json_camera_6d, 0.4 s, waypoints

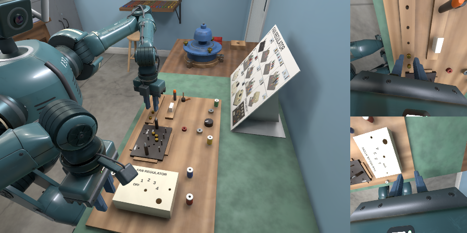R -147 170 433, 3 76 65, -20 64 -74, 30. L -91 -38 813, 3 77 64, 90 26 -36, 26. Base. Camera 548, -3 -76 -65
{"right": {"position": [-0.147, 0.170, 0.433], "rotation": [0.980, 0.104, -0.171, -0.197, 0.643, -0.740], "gripper": 0.030}, "left": {"position": [-0.091, -0.038, 0.813], "rotation": [0.445, -0.580, 0.683, 0.895, 0.263, -0.359], "gripper": 0.026}, "base": [0.000, 0.000, 0.000]}

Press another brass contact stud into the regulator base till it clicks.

{"right": {"position": [-0.147, 0.170, 0.433], "rotation": [0.980, 0.104, -0.170, -0.197, 0.643, -0.740], "gripper": 0.030}, "left": {"position": [-0.090, -0.034, 0.817], "rotation": [0.443, -0.583, 0.682, 0.896, 0.263, -0.357], "gripper": 0.026}, "base": [0.000, 0.000, 0.000]}
